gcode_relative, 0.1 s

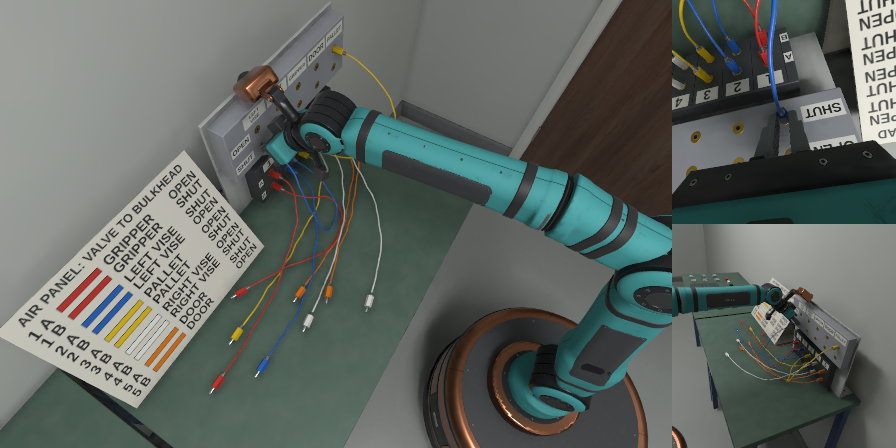R 887 154 218, 69 7 -72, -10 99 0, 14. Camera 429 518 897, 29 -39 -87, -78 -62 2

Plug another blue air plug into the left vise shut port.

G91 G1 X-1.2 Y0.1 Z0.1 A-0.1 B0.5 C0.0 S0.0
